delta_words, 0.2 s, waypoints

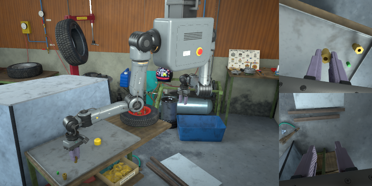R 363 724 1699, 0 100 1, 68 1 -74, 40. L -359 753 1002, 0 100 -1, -58 -1 -82, 19. Base. Camera 837, 0 35 94, 100 1 0

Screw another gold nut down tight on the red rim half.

R right 0 L right 10 up 10 away 50 tipaway 1 ccw 10 close 19 B500500500
